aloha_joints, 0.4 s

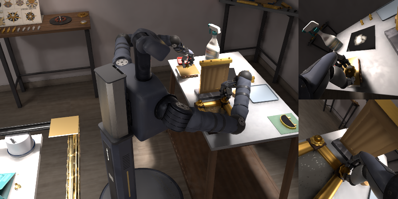R joints 62 16 -50 70 77 -80 -43, 602 -21 802, 0 -1 -100, 12 99 -1, 18, tips 14 31 124, 22 64 125, 4 63 125, -12 60 122, -28 62 109. L joints 93 63 -96 98 67 -57 42, 607 336 851, 0 0 -100, -100 1 0, 40, tips 15 -20 124, 21 -74 126, 4 -75 125, -12 -69 122, -28 -71 109. Torso joints 557. Base. Camera -561 -975 1887, 44 67 -60, 83 -56 -2
[1.621, 1.104, -1.670, 1.706, 1.174, -0.996, 0.728, 0.41, 0.015, -0.020, 0.124, 0.021, -0.074, 0.126, 0.004, -0.075, 0.125, -0.012, -0.069, 0.122, -0.028, -0.071, 0.109, 1.085, 0.277, -0.868, 1.226, 1.351, -1.397, -0.747, 0.19, 0.014, 0.031, 0.124, 0.022, 0.064, 0.125, 0.004, 0.063, 0.125, -0.012, 0.060, 0.122, -0.028, 0.062, 0.109, 0.557, 0.000, 0.000, 0.000]

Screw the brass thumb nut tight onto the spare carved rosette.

[1.621, 1.104, -1.671, 1.706, 1.173, -0.996, 0.728, 0.26, 0.017, -0.034, 0.121, 0.021, -0.065, 0.124, 0.004, -0.070, 0.124, -0.012, -0.069, 0.122, -0.028, -0.071, 0.109, 0.992, 0.344, -0.906, 1.561, 0.856, -1.312, 0.197, 0.03, 0.016, 0.040, 0.121, 0.021, 0.058, 0.124, 0.004, 0.061, 0.124, -0.013, 0.060, 0.122, -0.028, 0.062, 0.109, 0.557, 0.000, 0.000, 0.000]
